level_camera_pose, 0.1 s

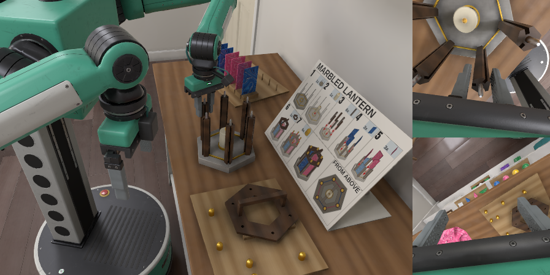R -121 418 437, 0 100 0, 18 0 98, 110. L -1 599 880, 0 100 0, -83 0 -56, 31. Base. Camera 740, 1 63 78, 100 -1 0
R470605359500600500518500598110 L500650470500600500417500444031 B500500500

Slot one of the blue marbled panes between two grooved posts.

L500639470500600500417500444031
